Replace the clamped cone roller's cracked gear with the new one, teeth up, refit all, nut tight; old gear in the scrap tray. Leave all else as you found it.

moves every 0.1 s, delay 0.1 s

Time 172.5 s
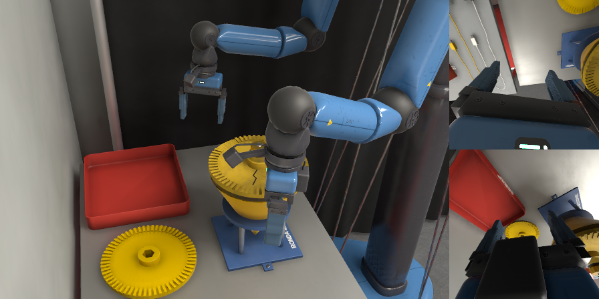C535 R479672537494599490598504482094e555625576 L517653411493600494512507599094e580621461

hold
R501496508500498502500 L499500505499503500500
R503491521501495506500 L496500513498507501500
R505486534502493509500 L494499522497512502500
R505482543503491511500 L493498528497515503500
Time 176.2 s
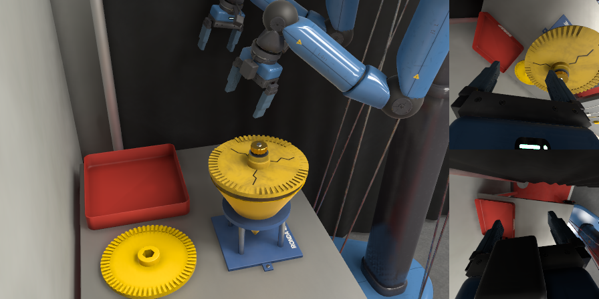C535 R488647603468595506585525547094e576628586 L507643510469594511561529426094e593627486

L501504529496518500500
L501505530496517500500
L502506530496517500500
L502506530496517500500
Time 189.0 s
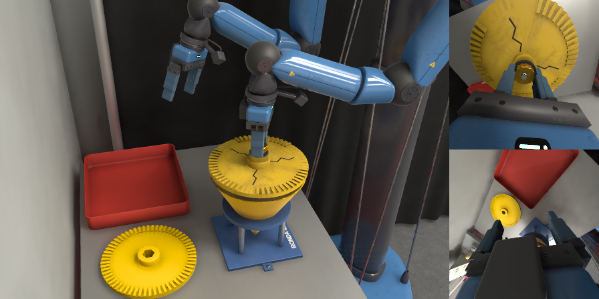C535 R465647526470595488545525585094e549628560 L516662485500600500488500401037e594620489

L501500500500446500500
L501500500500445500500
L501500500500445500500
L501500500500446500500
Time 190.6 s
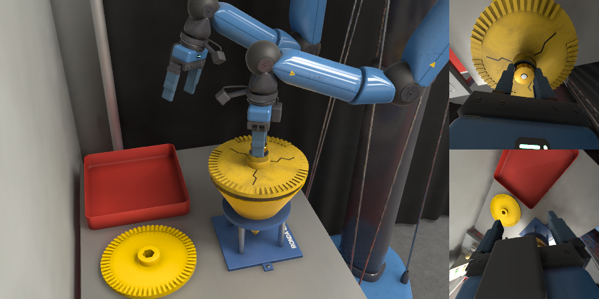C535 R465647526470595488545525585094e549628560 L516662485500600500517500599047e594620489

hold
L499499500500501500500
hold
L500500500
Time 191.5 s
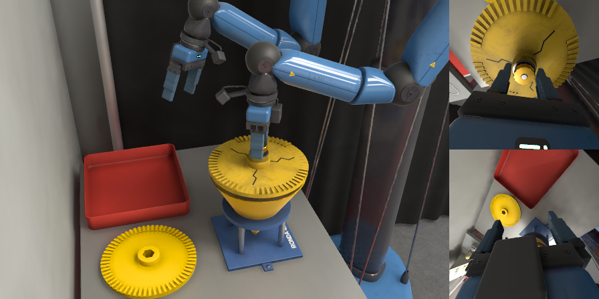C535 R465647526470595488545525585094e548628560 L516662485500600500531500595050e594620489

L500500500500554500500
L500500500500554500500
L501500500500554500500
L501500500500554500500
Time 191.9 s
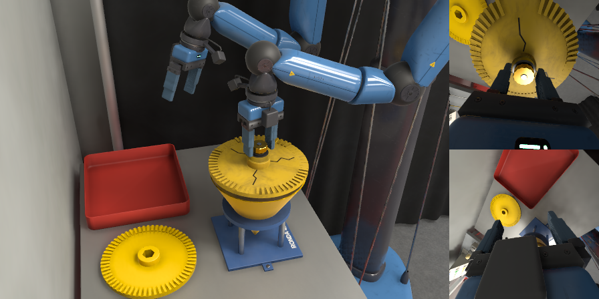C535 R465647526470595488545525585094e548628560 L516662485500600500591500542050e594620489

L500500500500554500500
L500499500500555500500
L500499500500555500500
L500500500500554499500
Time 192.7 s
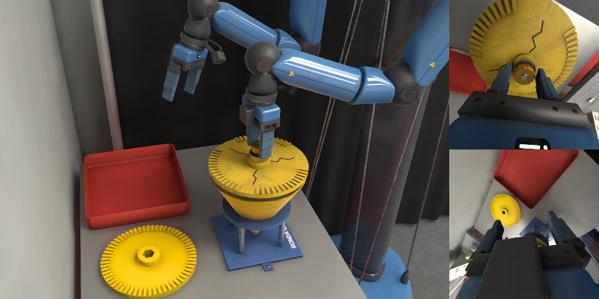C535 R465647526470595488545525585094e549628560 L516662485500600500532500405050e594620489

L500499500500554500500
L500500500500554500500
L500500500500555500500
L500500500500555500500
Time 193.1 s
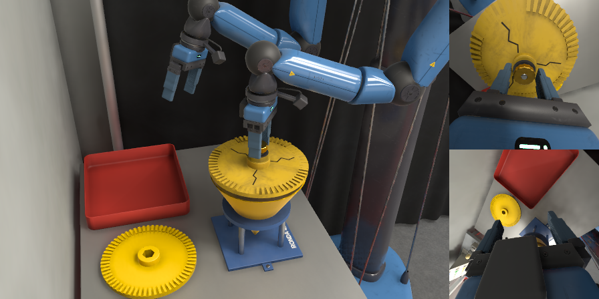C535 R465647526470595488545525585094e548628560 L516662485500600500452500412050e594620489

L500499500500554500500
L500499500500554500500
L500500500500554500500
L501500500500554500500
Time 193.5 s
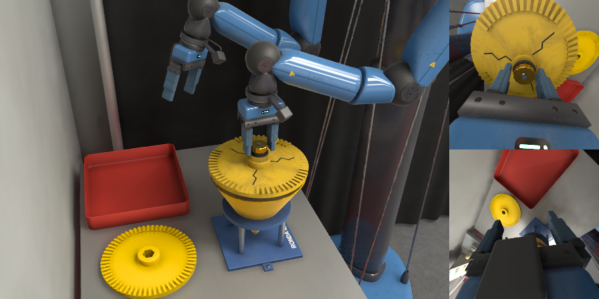C535 R465647526470595488545525585094e548628560 L516662485500600500403500477050e594620489

L501500500500555500500
L500500500500555500500
L500500500500554500500
L500499500500554500500
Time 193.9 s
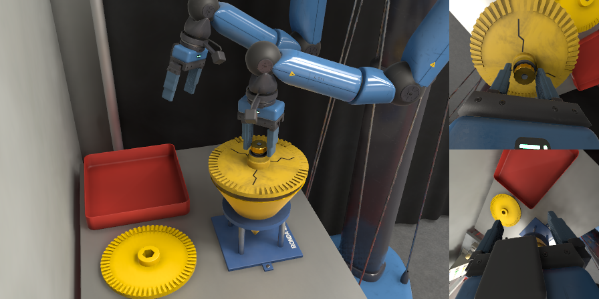C535 R465647526470595488545525585094e548628560 L516662485500600500418500557050e594620489

L500499500500551500500
L500500500500531500500
L500500500500510500500
hold
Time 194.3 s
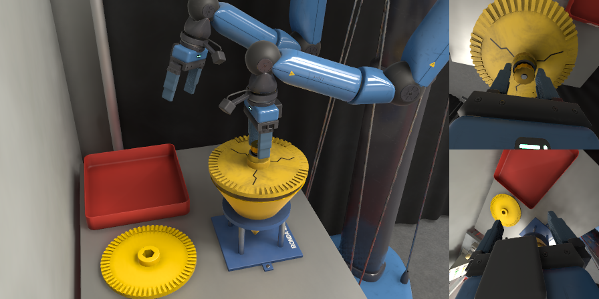C535 R465647526470595488545525585094e548628560 L516662485500600500472500596050e594620489

L500500500500500500476
hold
hold
hold
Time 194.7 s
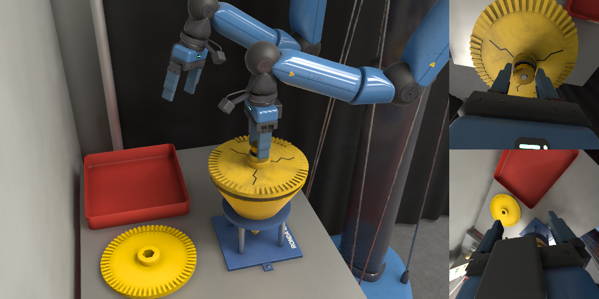C535 R465647526470595488545525585094e548628560 L516662485500600500474500597042e594620489

hold
hold
L501499500500496500500
L501499500500477500500
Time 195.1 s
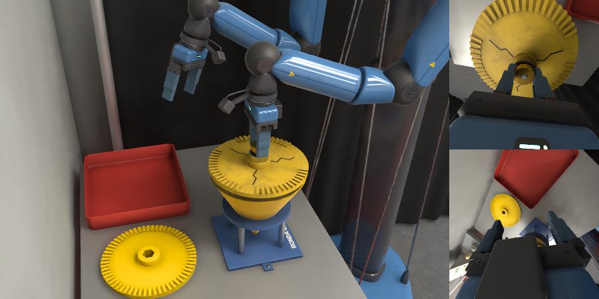C535 R465647526470595488545525585094e548628560 L516662485500600500473500596038e594620489

L501499500500456500500
L501499500500447500500
L500499500500446500500
L500500500500445500500
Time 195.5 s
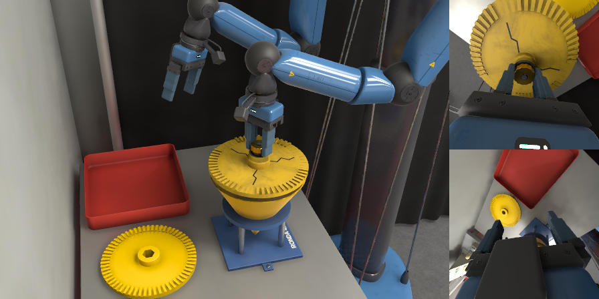C535 R465647526470595488545525585094e548628560 L516662485500600500420500560038e594620489

L501500500500445500500
L501500500499446500500
L501500500499446500500
L501500500500445500500
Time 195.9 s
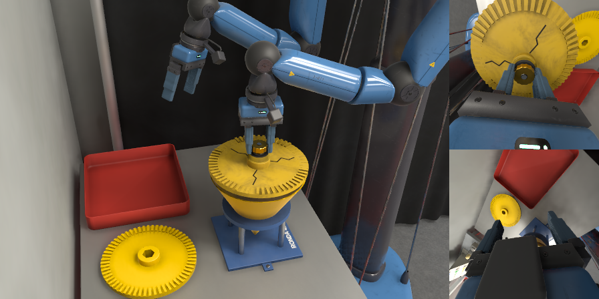C535 R465647526470595488545525585094e549628560 L516662485500600500402500481038e594620489

L501500500500445500500
L501500500500446500500
L501500500500446500500
L501500500500446500500
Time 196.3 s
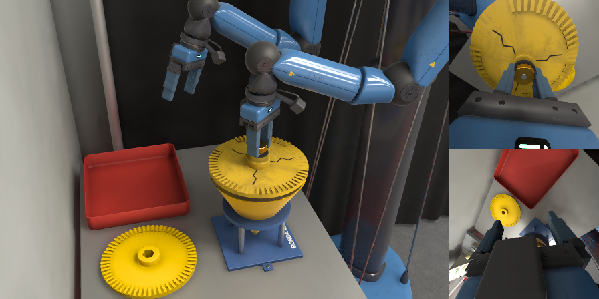C535 R465647526470595488545525585094e548628560 L516662485500600500448500415038e594620489

L501500500500445500500
L501500500499445500500
L501500500499446500500
L501500500500446500500
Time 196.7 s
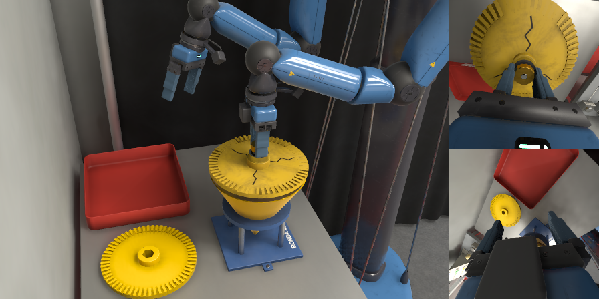C535 R465647526470595488545525585094e549628560 L516662485500600500529500404038e594620489

L501500500500445500500
L501500500499445500500
L501500500499446500500
L501500500500446500500
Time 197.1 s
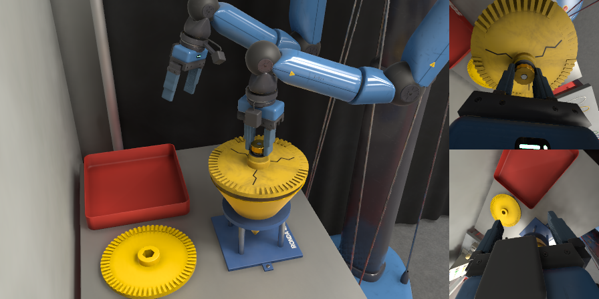C535 R465647526470595488545525585094e549628560 L516662485500600500590500457038e594620489

L501501500500445500500
L501501500500445500500
L501501500500445500500
L501501500500446500500
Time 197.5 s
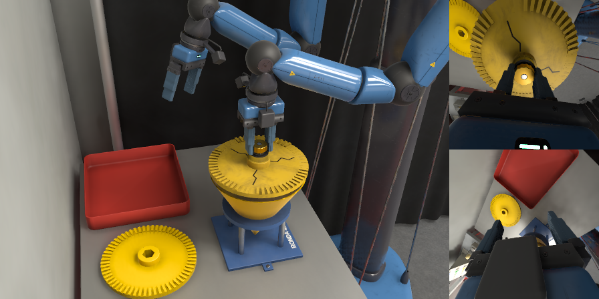C535 R465647526470595488545525585094e549628560 L516662485500600500592500539038e594620489

L501501500500446500500
L501501500500445500500
L501501500500449500513
L501501500500469500500
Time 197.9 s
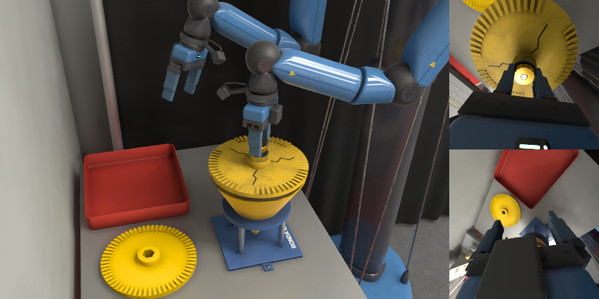C535 R465647526470595488545525585094e549628560 L516662485500600500534500594038e594620489

L501501500500490500500
hold
L500501500500500500500
hold
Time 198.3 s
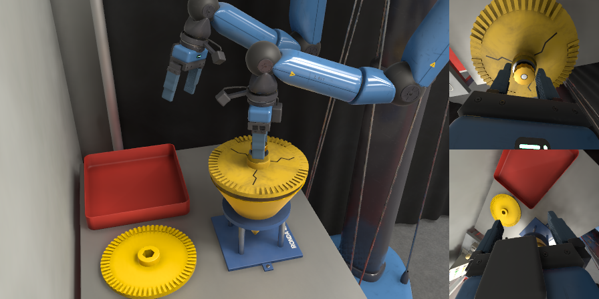C535 R465647526470595488545525585094e549628560 L516662485500600500516500599051e594620489

hold
hold
L500499500500523500500
L500499500500547500500
L500500500500554500500
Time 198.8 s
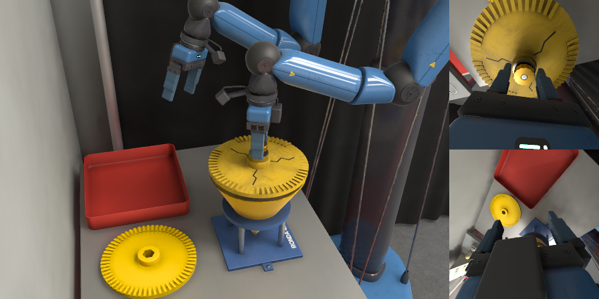C535 R465647526470595488545525585094e548628560 L516662485500600500530500595051e594620489

L500500500500554500500
L501500500500554500500
L501500500500554500500
L500500500500555500500
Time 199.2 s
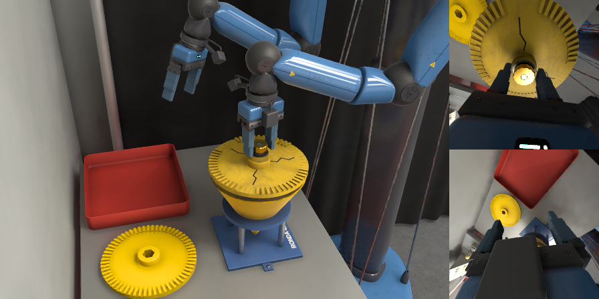C535 R465647526470595488545525585094e548628560 L516662485500600500591500542051e594620489

L500499500500555500500
L500499500500555499500
L500500500500554499500
L500500501500554500500
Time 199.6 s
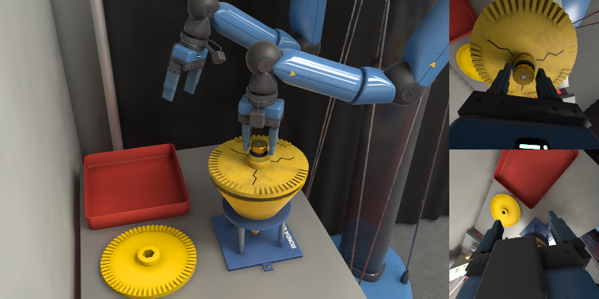C535 R465647526470595488545525585094e548628560 L516662485500600500592500460051e594620489

L500500500500554500500
L500500500500554500500
L500500500500555500500
L501500500500555500500
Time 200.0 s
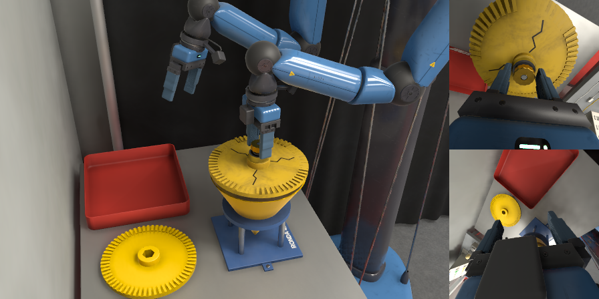C535 R465647526470595488545525585094e548628560 L516662485500600500533500406051e594620489

L500499500500554500500
L500499500500554500500
L500500500500555500500
L500500500500554499500
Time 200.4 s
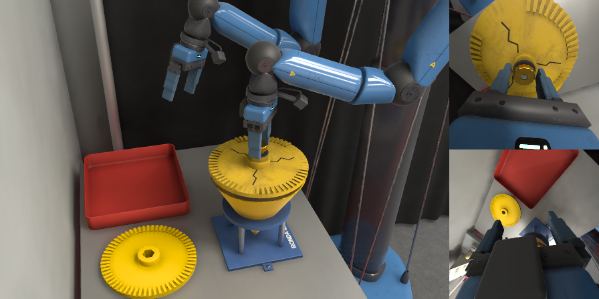C535 R465647526470595488545525585094e548628560 L516662485500600500452500413051e594620489

L500500500500554500500
L500500500500555500500
L501500500500555500500
L501499500500554500500
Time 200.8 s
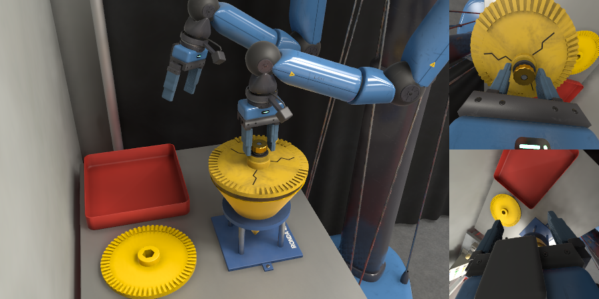C535 R465647526470595488545525585094e548628560 L516662485500600500403500477051e594620489

L500500500500554500500
L500500500500555500500
L500500500500554500500
L500500500500554500500
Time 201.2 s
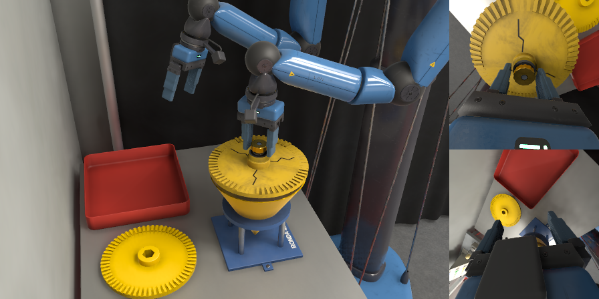C535 R465647526470595488545525585094e548628560 L516662485500600500418500557051e594620489

L500499501500550500500
L500499501500531500500
L500500500500511500500
hold
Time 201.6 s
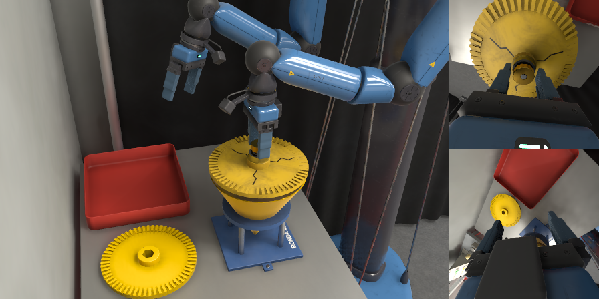C535 R465647526470595488545525585094e548628560 L516662485500600500472500596051e594620489

L501500500500500500476
hold
L500499500
hold
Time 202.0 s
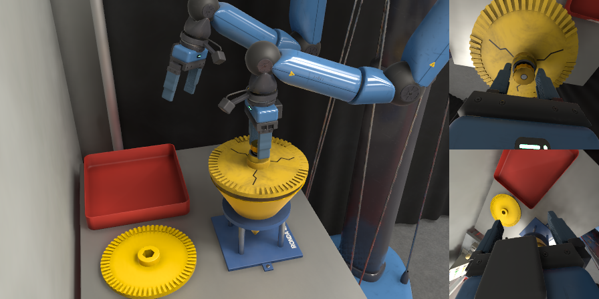C535 R465647526470595488545525585094e548628560 L516662485500600500474500597045e594620489

L500500500
hold
L500500500500496500500
L500500500500476500500
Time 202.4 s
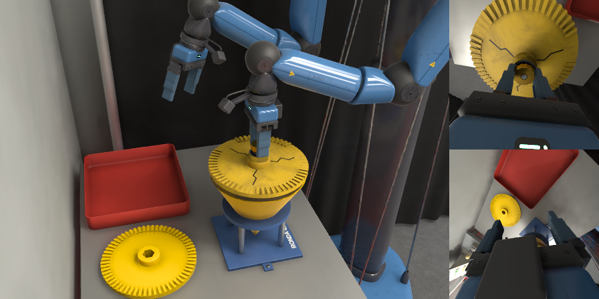C535 R465647526470595488545525585094e549628560 L516662485501600500473501596038e594620489

L500500500500456501500
L500500500500447501500
L500500500500446500500
L500500500500446500500
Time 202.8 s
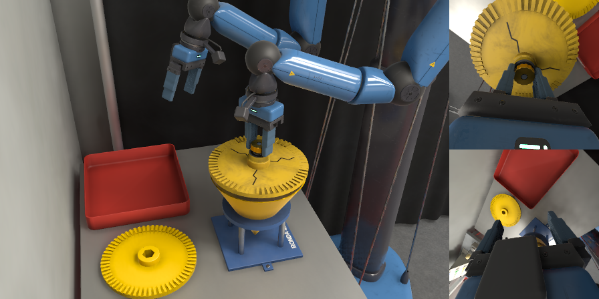C535 R465647526470595488545525585094e549628560 L516662485500600500420500560038e594620489

L500500500500445500500
L500500500500445500500
L501500499500445500500
L501500499500446500500
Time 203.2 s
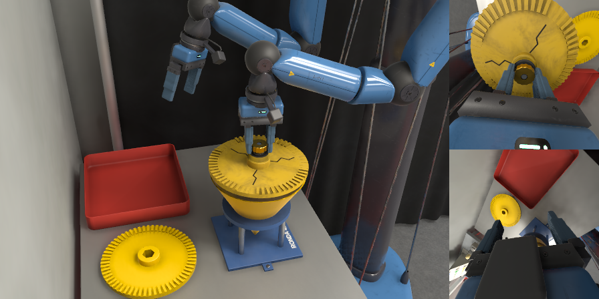C535 R465647526470595488545525585094e549628560 L516662485500600500402500481038e594620489

L501500500499446500500
L501500500499445500500
L501500500500445500500
L501500500500446500500
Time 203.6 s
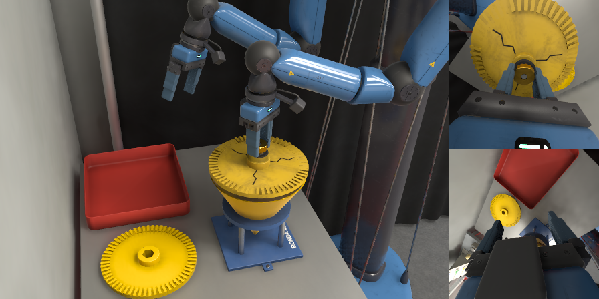C535 R465647526470595488545525585094e548628560 L515662485500600500449500414038e593620489

L501500500499446500500
L501500500499445500500
L501501500500445500500
L502501500499446500500
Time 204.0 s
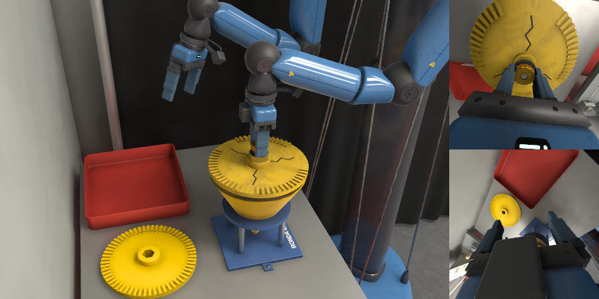C535 R465647526470595488545525585094e548628560 L515662485500600500529500404038e593620489

L501501500499446500500
L501501501500446500500
L501501501500445500500
L501501501500445500500
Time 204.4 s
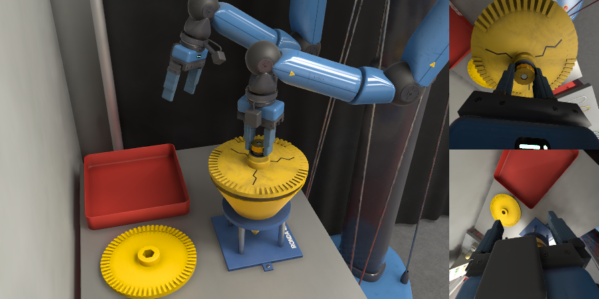C535 R465647526470595488545525585094e549628560 L515662485500600500590500457038e594620489

L501501501500446500500
L501501501500446500500
L501501501500446500500
L501501501500445500500
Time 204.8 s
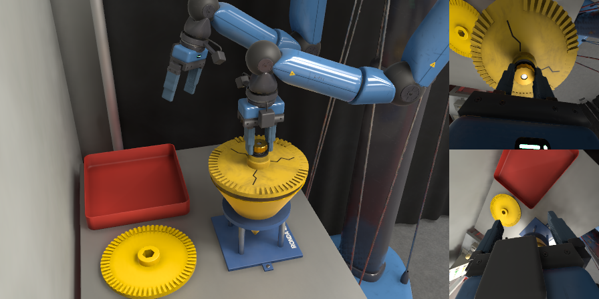C535 R465647526470595488545525585094e549628560 L516662485500600500592500538038e594620489

L500501501500445500500
L500501501500446500500
L500501501500450500513
L500501501500469500500
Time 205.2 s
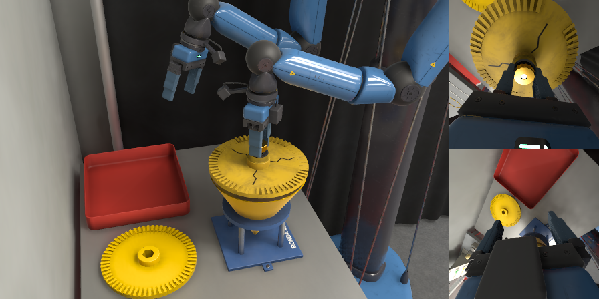C535 R465647526470595488545525585094e549628560 L516662485500600500534500594038e594620489

L500501500500489500500
hold
hold
hold
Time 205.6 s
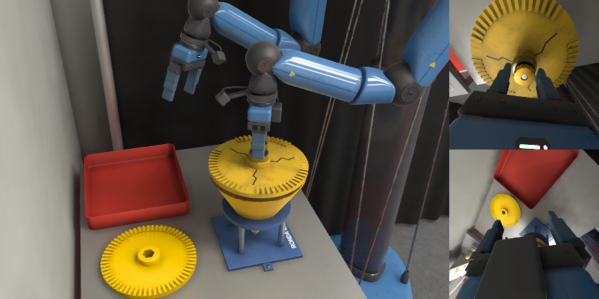C535 R465647526470595488545525585094e549628560 L516662485500600500516500599051e594620489

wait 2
L500500501500522500500
L500500501500544500500
L500500500500551500500
L500500500500552500500
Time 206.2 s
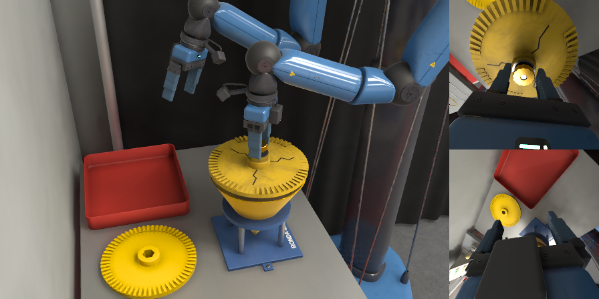C535 R465647526470595488545525585094e548628560 L516662485500600500547500588051e594620489

L500500500500551500500
L500500500500551500500
L500499500500552500500
L501499500500552500500
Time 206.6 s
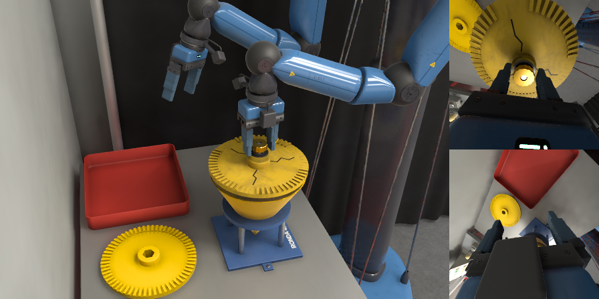C535 R465647526470595488545525585094e548628560 L516662485500600500596500528051e594620489

L500500500500551500500
L500500500500551499500
L500500500500552499500
L500500500500552500500
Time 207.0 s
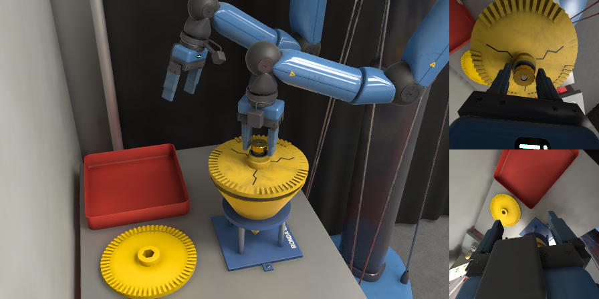C535 R465647526470595488545525585094e548628560 L516662485500600500587500451051e594620489

L500500500500551500500
L501499500500551500500
L501499500500552500500
L500500500500552500500
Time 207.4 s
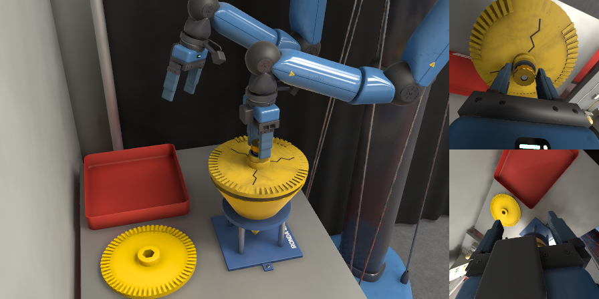C535 R465647526470595488545525585094e548628560 L516662485500600500527500404051e594620489

L500500500500551500500
L500500500500551500500
L500500500500551500500
L500500500500551500500
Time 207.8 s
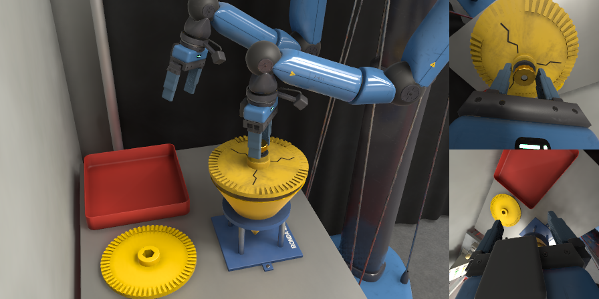C535 R465647526470595488545525585094e548628560 L516662485500600500450500413051e594620489

L500499500500552500500
L500499500500552500500
L500500500500551500500
L500500500500551500500
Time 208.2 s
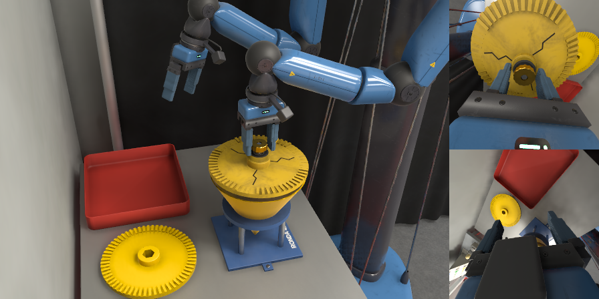C535 R465647526470595488545525585094e548628560 L516662485500600500403500475051e594620489

L500500500500552500500
L501500500500552500500
L501500500500551500500
L500499500500548500500
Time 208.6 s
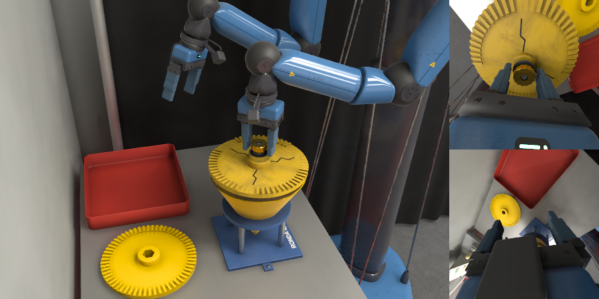C535 R465647526470595488545525585094e548628560 L516662485500600500414500551051e594620489

L500499500500530500500
hold
hold
L500500500500500500460
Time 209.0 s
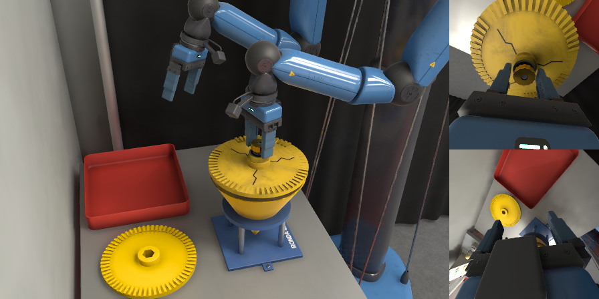C535 R465647526470595488545525585094e548628560 L516662485500600500446500584051e594620489

L500500500500500500460
L500500500500500500460
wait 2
L500500500500500500460
L500500500500500500490
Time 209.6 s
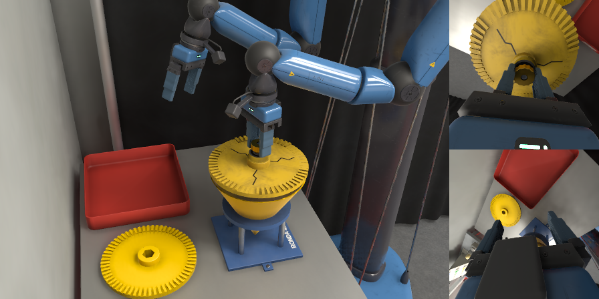C535 R465647526470595488545525585094e549628560 L516662485500600500446500584037e594620489

L500500500500500500490
L500500500500496500490
L500500500500478500500
L500500500500458500500
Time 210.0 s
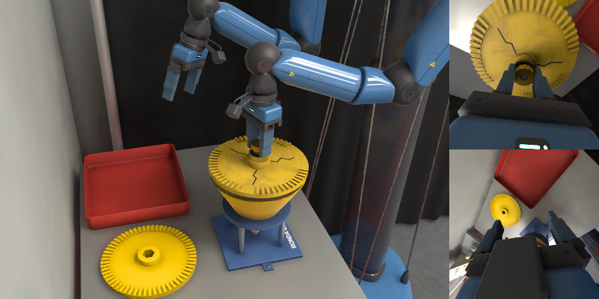C535 R465647526470595488545525585094e549628560 L516662485500600500440500580037e594620489

L500500500500450500500
L501500500499449500500
L501500500499448500500
L501500500500448500500
